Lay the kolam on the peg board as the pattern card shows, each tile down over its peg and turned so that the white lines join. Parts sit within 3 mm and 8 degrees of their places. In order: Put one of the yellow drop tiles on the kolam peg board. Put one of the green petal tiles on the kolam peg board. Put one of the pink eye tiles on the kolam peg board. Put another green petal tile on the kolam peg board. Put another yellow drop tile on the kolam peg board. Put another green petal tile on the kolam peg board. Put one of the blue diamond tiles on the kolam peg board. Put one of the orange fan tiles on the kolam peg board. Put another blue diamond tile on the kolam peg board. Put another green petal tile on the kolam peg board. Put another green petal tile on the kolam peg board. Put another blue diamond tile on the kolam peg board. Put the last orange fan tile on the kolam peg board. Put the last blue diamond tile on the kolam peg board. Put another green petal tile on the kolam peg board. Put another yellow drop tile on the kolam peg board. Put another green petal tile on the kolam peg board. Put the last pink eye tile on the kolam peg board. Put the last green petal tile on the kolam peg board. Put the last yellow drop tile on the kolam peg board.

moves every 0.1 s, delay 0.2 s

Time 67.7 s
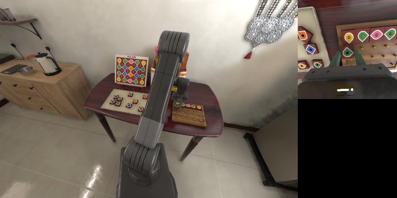C545 R560669396500600500598500479043e522536354

R499499499
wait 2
R499501499
R499503499
R499504499
R499505499
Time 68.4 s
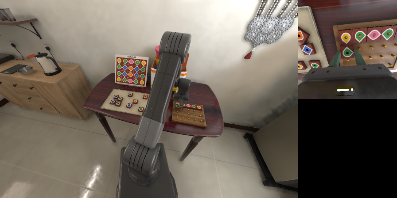C545 R561670396500600500598500478043e524537354

R499505499
R499505499
R499506499
R499505499
R499504499
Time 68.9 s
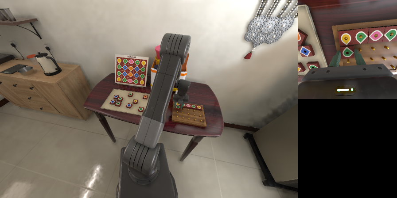C545 R561673396500600500598500478043e525538356

R499502499
hold
hold
R500500499500500500514
R500499499500500500511
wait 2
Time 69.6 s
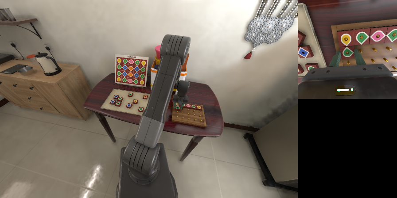C545 R561675396500600500598500478043e525540357

hold
hold
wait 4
R498499499
hold
hold
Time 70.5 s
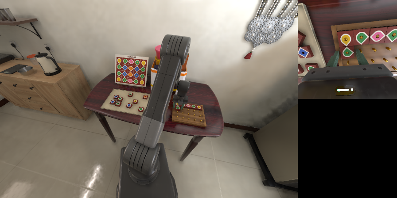C545 R561675396500600500598500478054e525540357

hold
R498488499
R494478500
R481477504
R467484508
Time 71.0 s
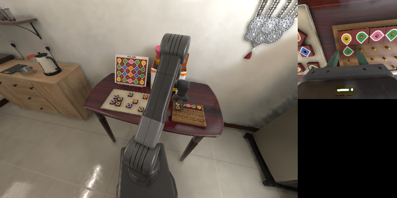C545 R560672396500600500598500478054e525539356

R453494512
R444504515
R443513515
R448517513
R462515509
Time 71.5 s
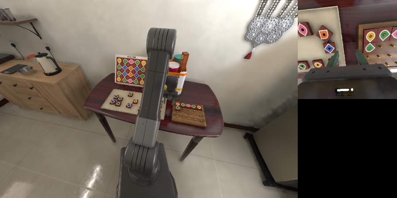C545 R538668402501600500598499478054e512534356

R477511505
R490505502
hold
hold
R500500499
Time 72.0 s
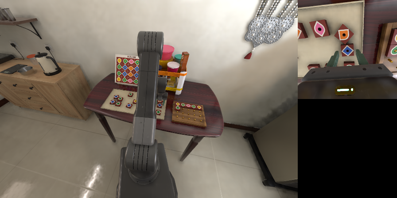C545 R524675406501600500598499478054e502538361

hold
R500500499
hold
R500500499
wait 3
R500503499
R500507499
R500508500
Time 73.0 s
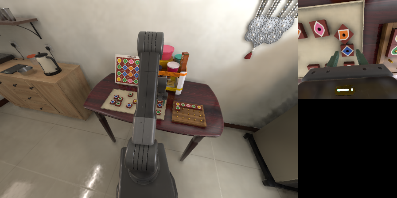C545 R524675406500600500598500478054e502538362

R500506500
hold
hold
R499499499500500500482
hold
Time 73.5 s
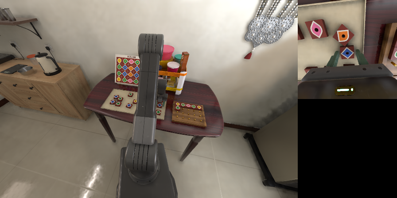C545 R524678406500600500598500478054e502540364

R500500499
hold
hold
hold
R500485499500500500492
R500471499
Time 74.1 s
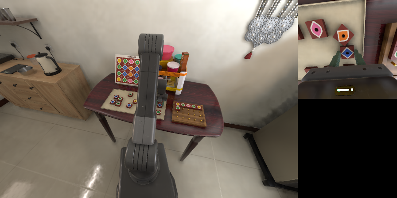C545 R524678406500600500598500478043e502540364

R500468499
R502474498
R511482496
R524489493
R541496489
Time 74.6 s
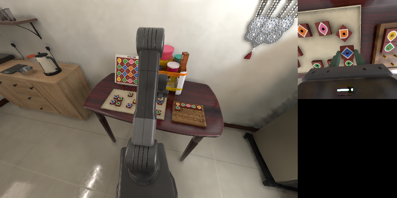C545 R524667406500600500598500478043e502533356

R553501486
R560505484
R561507483
R558509483
R552509485
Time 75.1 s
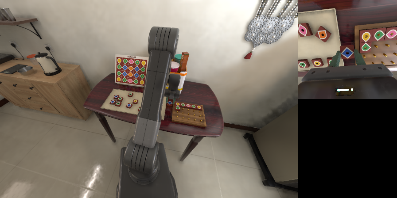C545 R548665400500600500598500478043e515533354

R538507489
R523504493
R509501497
hold
R499499499
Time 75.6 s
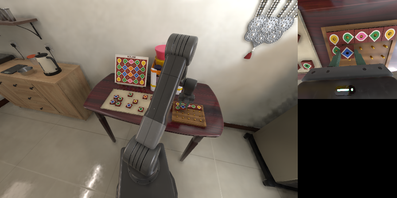C545 R572669394500600500598500479043e530538353

hold
hold
hold
R499498499
hold
hold
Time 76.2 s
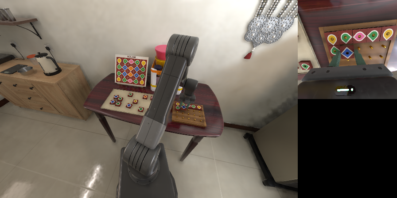C545 R572670394500600500598500478043e531539353

hold
R499500500
R499502500
R499503499
R499504499
R499505499
R499505499
